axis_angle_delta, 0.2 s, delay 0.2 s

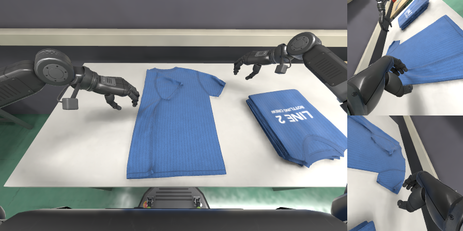R 609 -326 136, 21 -1 -98, 57 81 12, 41, tips 15 18 125, 21 75 125, 4 75 126, -13 75 121, -28 78 109. L 404 185 152, 9 0 -100, -33 94 -3, 41, tips 15 -19 124, 21 -75 125, 4 -75 125, -12 -75 121, -28 -77 109. Base. Head 0 52. Camera 100 5 534, 56 0 -83, 0 -100 0

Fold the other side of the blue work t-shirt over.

right position: 0.1 -0.5 -0.3; rotation: 0.86 0.48 -0.17 0.3; gripper: 4.1; thumb: 0.0 0.0 0.0; index: 0.0 0.0 0.1; middle: 0.0 -0.1 0.0; ring: 0.0 0.0 0.0; little: 0.0 0.0 0.0
left position: 0.2 -0.5 0.0; rotation: 0.95 0.27 -0.14 0.3; gripper: 4.2; thumb: 0.0 0.0 0.0; little: 0.0 0.0 0.0
base: 0.0 -0.1 0.0
head: 0.0 -0.1
